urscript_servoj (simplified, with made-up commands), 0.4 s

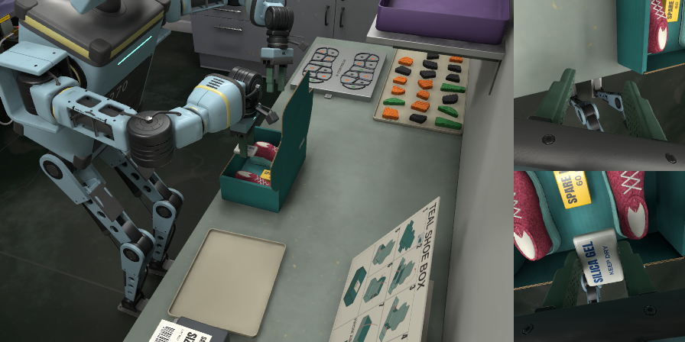R joints 110 16 -90 93 87 -89 77, 481 -23 920, -2 0 -100, -1 -100 0, 39. L joints 107 63 -83 112 100 -70 29, 476 241 962, 8 -41 -91, -31 -88 37, 50. Torso joints 428. Base. Camera 904 -1005 1751, -28 70 -65, 94 35 -3
right: servoj([1.9198, 0.2781, -1.5730, 1.6182, 1.5109, -1.5577, 1.3484])
right: rq_move(165)
left: servoj([1.8654, 1.1078, -1.4432, 1.9543, 1.7476, -1.2285, 0.5123])
left: rq_move(140)
set_torso([0.428])
set_base([0.000, 0.000, 0.0000])

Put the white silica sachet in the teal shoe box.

right: servoj([1.9143, 0.2118, -1.5755, 1.5515, 1.5013, -1.5489, 1.3519])
right: rq_move(175)
left: servoj([1.8644, 1.1094, -1.4429, 1.9531, 1.7490, -1.2272, 0.5089])
